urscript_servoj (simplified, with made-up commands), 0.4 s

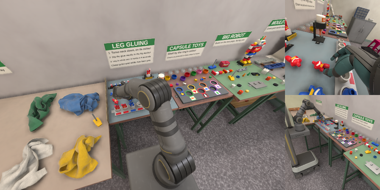R joints -12 33 13 100 120 -69 -5, 523 30 852, 50 -14 -85, -28 -96 0, 22, tips 13 16 105, 13 63 105, 5 37 62. Torso joints 472. Base. Head -15 48. Camera 16 139 1442, 65 -17 -74, -26 -97 0
servoj([-0.2068, 0.5843, 0.2285, 1.7538, 2.0892, -1.1989, -0.0836])
rq_move(187)
set_thumb([0.013, 0.016, 0.105])
set_index([0.013, 0.063, 0.105])
set_middle([0.005, 0.037, 0.062])
set_torso([0.472])
set_base([0.000, 0.000, 0.0000])
set_head([-0.2635, 0.8391])

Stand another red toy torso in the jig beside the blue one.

servoj([-0.2016, 0.6801, 0.2096, 1.6852, 2.0515, -1.1689, -0.0893])
set_index([0.013, 0.062, 0.105])
